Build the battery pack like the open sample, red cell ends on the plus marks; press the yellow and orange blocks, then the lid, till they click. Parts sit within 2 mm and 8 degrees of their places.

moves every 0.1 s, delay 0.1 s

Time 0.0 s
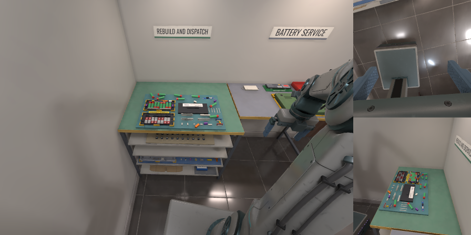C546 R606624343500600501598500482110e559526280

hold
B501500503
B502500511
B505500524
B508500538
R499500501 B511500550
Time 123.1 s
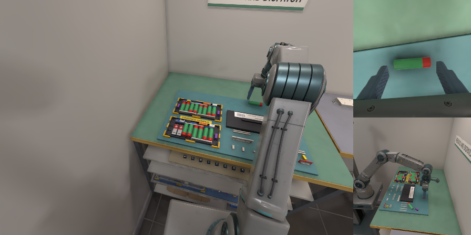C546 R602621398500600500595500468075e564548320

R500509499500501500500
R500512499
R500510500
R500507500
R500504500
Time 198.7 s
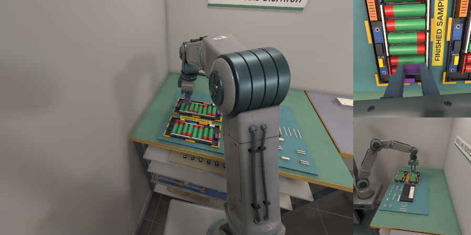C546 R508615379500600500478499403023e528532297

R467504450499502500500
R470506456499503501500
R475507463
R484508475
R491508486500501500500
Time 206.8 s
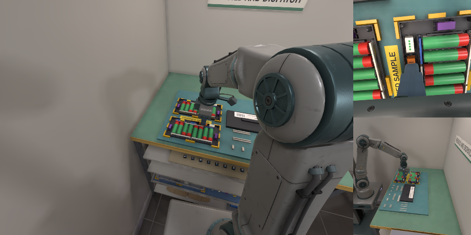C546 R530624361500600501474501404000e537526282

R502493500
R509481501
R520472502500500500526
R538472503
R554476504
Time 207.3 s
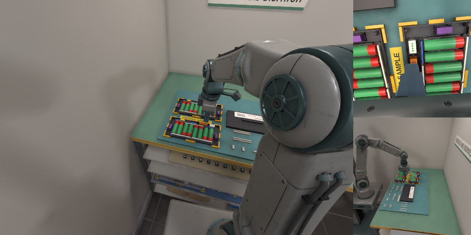C546 R535616361500600500474500403015e540525279

R564482505
R566486506
R566492506501500499500
R565495505
R558499504
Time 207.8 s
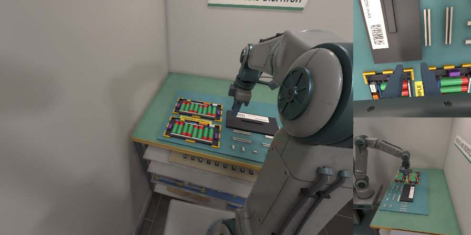C546 R570608364500600501474501403026e545526283

R549502504
R533505503
R519506501
R507504500
hold
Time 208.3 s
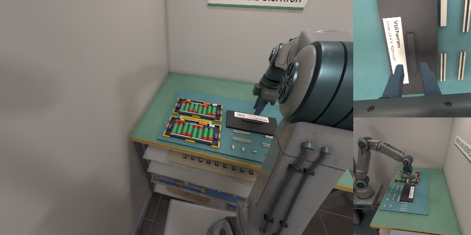C546 R586610365500600501474501403026e548528288

hold
R500500500
hold
R500504500
R500512500
R499519500
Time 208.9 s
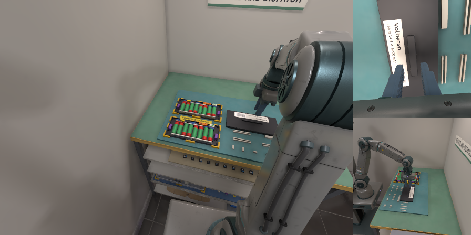C546 R586612365501600501474501404026e548528289

R499521500499500501500
R500521500
R500520500
R500517500
R499513500
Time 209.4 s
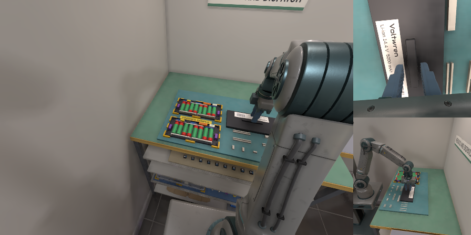C546 R586623365500600500474500404026e549529293

R500509500
R500506500
hold
R500501500
hold
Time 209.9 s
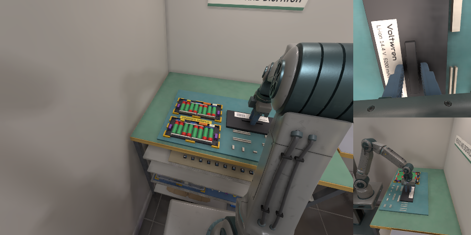C546 R585625365500600500474500404026e549530294

R500500500500499500482
hold
R500500500500500500500
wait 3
R500496500
R500491500
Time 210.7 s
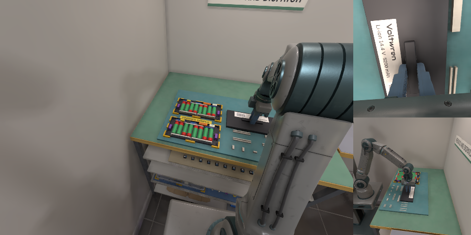C546 R585625365500600500474500403015e549530294

R500485500
R499483499500499500500
R495483499500492500500
R489485498500484500500
R482489497500476500500
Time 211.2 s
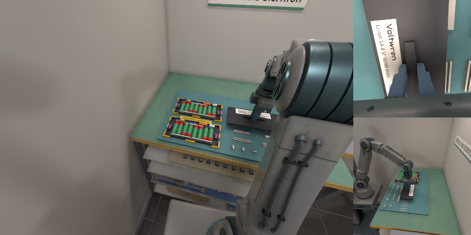C546 R584618365500600500481500402015e548528290

R478492496500471500500
R475494496500468500500
R475495496500467500500
R475496495500467501500
R475497495499467501500
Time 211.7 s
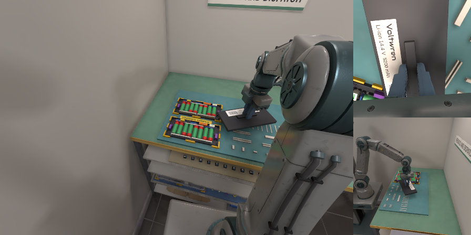C546 R571614363500600501538501408015e547526283

R475498496499467500500
R475499496500467500500
R475498496500467501500
R475498495500467501500
R475500496500467500500
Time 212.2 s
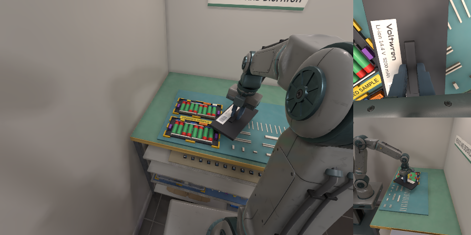C546 R560613361499600500579501439015e545525279

R475500495500467500500
R476500496500467500500
R476500496500467501500
R475500496500467501500
R475500495500467500500
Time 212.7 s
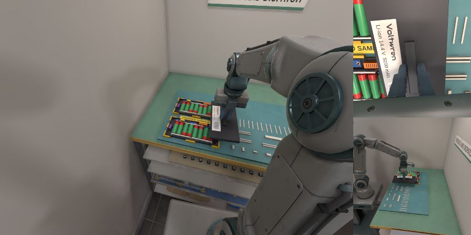C546 R546613358499600500600501499015e544524276

R475501495500467500500
R476501496500467500500
R476501496500467500500
R475502496500467500500
R475502495499467501500
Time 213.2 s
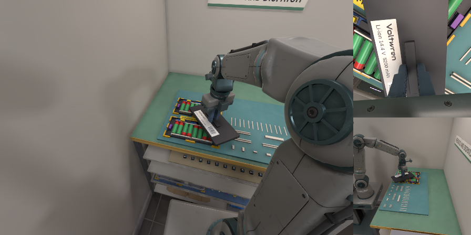C546 R534614356500600500584500554015e542524274

R475503496499467501500
R475503496500467500500
R476504496500468500500
R479504496500471500500
R483505497500476500500
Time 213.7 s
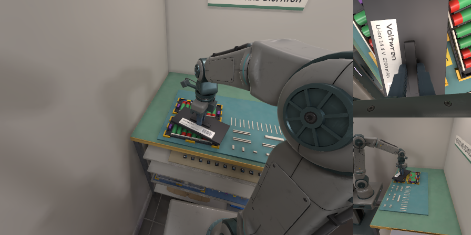C546 R522616354500600499542501591015e541524275

R487505497500483500500
R492505498500490500500
hold
R499501500
R500500500500500500500
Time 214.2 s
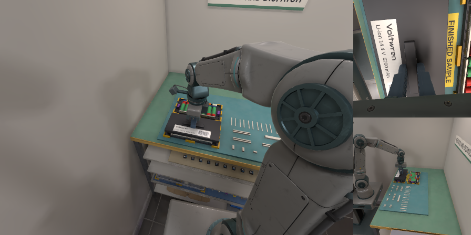C546 R518618353500600499526501597015e540524276

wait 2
R501501500
R501502500501500501500
R502504500
R501504500
R500505500
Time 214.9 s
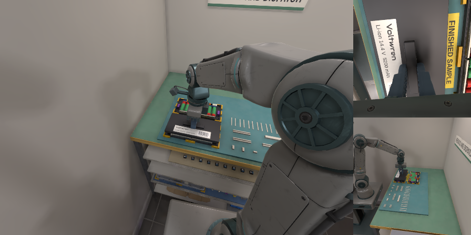C546 R518620353499600500526500597015e540524276

R500505499
R500504499
R500503500
R500503500
R500502500
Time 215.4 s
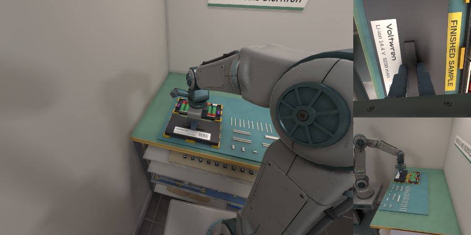C546 R518621353499600500526500597015e540524277

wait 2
R500502500
R500504500
R500506500
R500508500
R500510500
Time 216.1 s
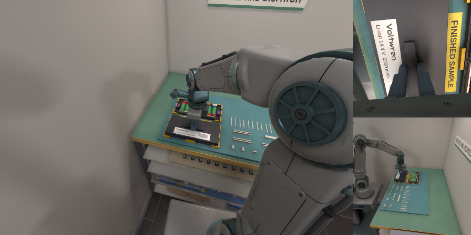C546 R518622353499600500526500597015e540524277

R500511500
R500511500
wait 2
R500507500
R500503500
R500501500
R500499500
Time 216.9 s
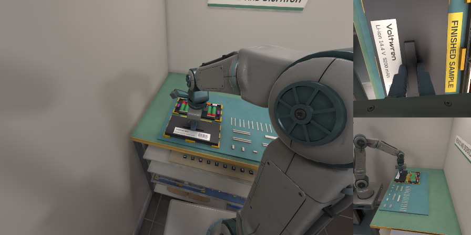C546 R518622353499600500526500597015e540524277

R500498500
hold
hold
R500500500
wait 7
R500500500500500500510
R500500500500500500509
hold
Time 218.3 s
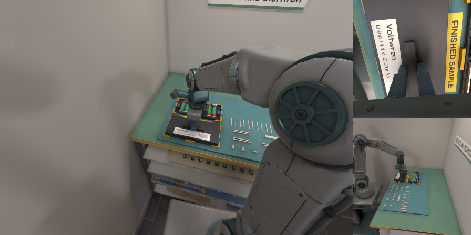C546 R518622353499600500526500597025e540524277

hold
R500498500500500500516
R500491499
R500482499
R500470497
R499462495499500500500
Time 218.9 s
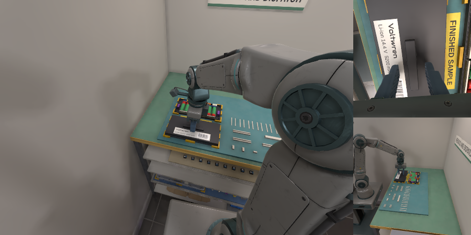C546 R518617353499600500526500597040e540524274

R498456491
R498455489
R498461488
R498471489
R499485494
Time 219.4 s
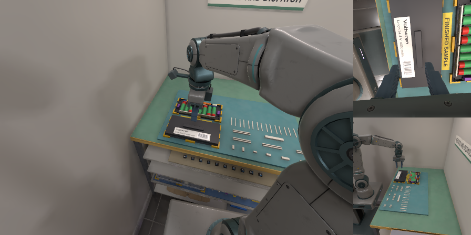C546 R517596347499600500526500597040e542523264

hold
hold
hold
hold
hold
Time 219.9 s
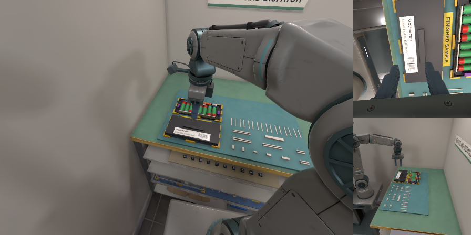C546 R517594347499600500526501597040e542523263

hold
hold
hold
hold
hold
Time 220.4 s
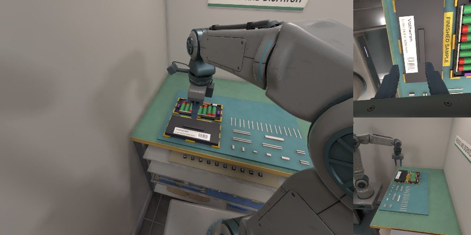C546 R517594347499600500526501597040e542523263

done
